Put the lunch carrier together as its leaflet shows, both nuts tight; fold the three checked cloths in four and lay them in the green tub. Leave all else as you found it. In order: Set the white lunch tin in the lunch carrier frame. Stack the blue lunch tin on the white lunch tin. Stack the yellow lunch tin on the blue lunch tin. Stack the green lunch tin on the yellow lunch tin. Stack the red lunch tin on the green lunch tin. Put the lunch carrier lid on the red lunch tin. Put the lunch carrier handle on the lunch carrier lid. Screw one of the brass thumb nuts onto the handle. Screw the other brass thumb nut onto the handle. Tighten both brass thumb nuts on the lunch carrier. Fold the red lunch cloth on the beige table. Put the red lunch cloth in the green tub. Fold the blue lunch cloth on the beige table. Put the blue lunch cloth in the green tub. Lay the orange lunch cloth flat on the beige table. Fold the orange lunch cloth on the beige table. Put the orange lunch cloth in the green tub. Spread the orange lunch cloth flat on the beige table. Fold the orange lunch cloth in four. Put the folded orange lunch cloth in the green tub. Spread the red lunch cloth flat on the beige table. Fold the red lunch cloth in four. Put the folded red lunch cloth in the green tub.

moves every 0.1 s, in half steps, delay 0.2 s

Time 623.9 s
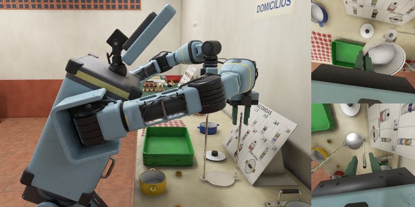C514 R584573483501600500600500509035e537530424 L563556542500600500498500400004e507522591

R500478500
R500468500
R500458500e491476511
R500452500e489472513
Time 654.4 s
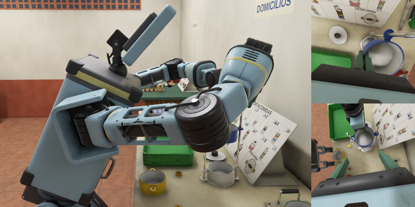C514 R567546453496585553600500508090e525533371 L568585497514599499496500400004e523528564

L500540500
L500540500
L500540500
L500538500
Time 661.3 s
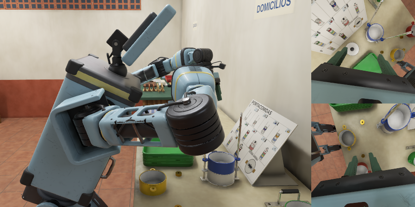C514 R523575451499598517599499512035e520532364 L563560524519593468418497443090e504530597

R480552526494500500500 L497470490493530493500
R480554528494498500500 L497472482490530495500
R482550529494498500500 L498470474490530497500
R482550529494500500500e526506546 L499474468490530497500
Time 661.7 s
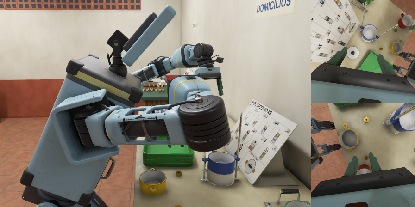C514 R517588457499599511599500513035e528534375 L562553522514590458405499467090e504530597

R482552527494500498500e526512550 L501476466488526497500
R482552529494498498500e526518554 L500478470490522497500e516498481
R480552528492498499500 L500484480494516498500
R482548529494500500500 L499486486496510498500
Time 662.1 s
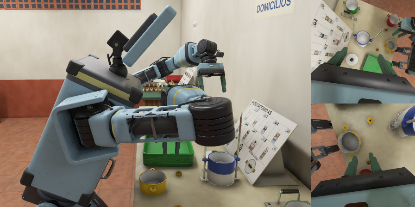C514 R514598462499600506599500513035e533536383 L563549516507586450401499485090e507531594

R482548525494500500500
R488538521496500500500
R491528515496500500500
R493516509
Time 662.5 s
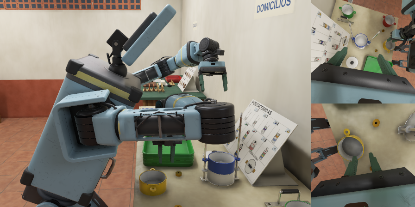C514 R510609468500600501599500513035e538543398 L562546514505585447400500492090e509530592

hold
hold
R500500500
hold
R500502500
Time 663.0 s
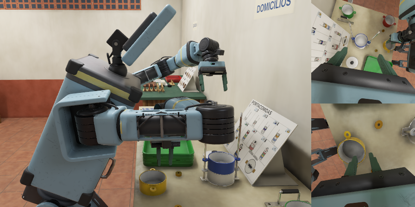C514 R509611470500600500599500513035e539544400 L562546514505585447400500491090e509530592

R500506500
R502512500500500500492
R504524498
R504536498500498500500
R502542500
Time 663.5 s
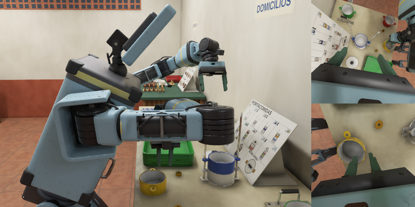C514 R509613470500600500599500513027e539546400 L562546514505585447400500491090e509530592

R502544500
R502544500
R500540500e502518502
R500534500
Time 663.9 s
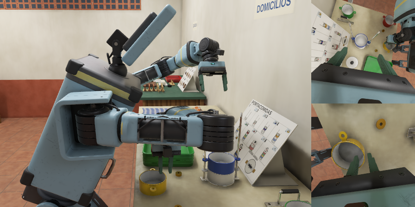C514 R510622469500600500599500514027e539551401 L562546514505585448400500491090e509530592

R500528500
R500520500
R500514500
hold
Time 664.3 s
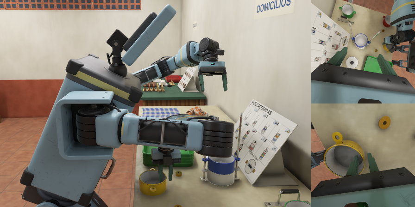C514 R510630469500600499599500514027e539556402 L562546514505585447400500491090e509530592

hold
R500500500500500500474
hold
hold
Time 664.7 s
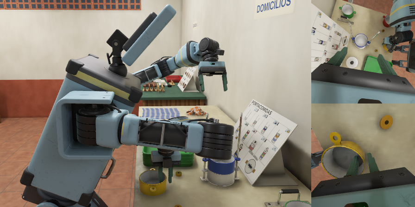C514 R510631469500600500599500514026e539556402 L562546514505585447400500491090e509530592

hold
hold
hold
R500494498
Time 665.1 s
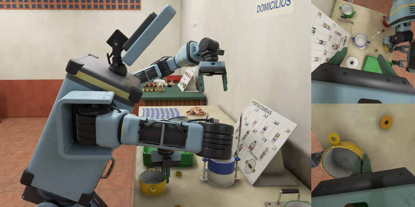C514 R510631469500600500599500514004e539556402 L562546514505585447400500491090e509530592

R500486498
R500472496
R500462494
R503454492
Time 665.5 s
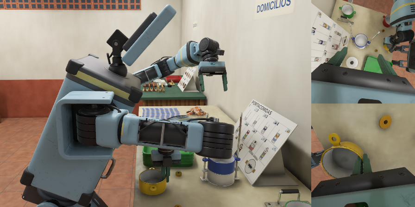C514 R510628469500600500599500514004e539554401 L562546514505585447400500491090e509530592

R505448490500502500500
R511446485500510500500
R522446482500516500500
R534448477500522500500e485462461
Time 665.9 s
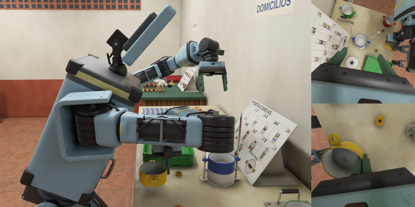C514 R511619467500600500599500513004e539549398 L562546514505585447400500491090e509530592

R542448473500530502500e482460454
R546448472500534502500e480466454
R548448472498534500500
R548448472498532498500
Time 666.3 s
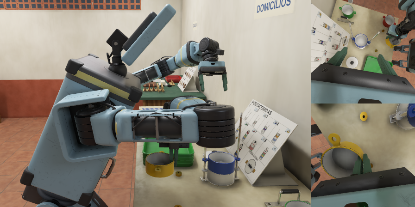C514 R519607462500600500600500493004e536541389 L562547514505585447400500491090e509530592

R546450472500532500500
R548450472500534500500
R548448472500534500500
R548448472500534500500
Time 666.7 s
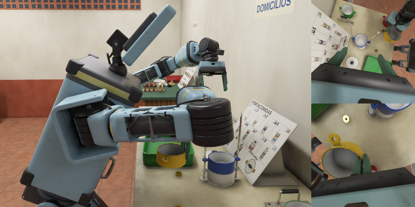C514 R529596456500600500595500469004e531536380 L562546514505585447400500491090e509530592

R549448470498534500500
R549450470498534500500
R548448472500534500500e483472487
R548448472500534500500e483472487
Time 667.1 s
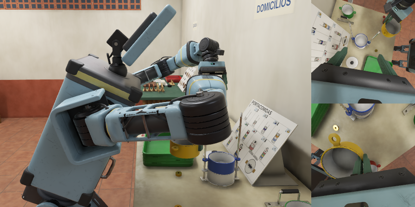C514 R541583448500600500582500443004e526530373 L562546514505585447400500491090e509530592

R549448470500534500500
R547450470500534500500
R546450474500532498500
R544454481498532500500
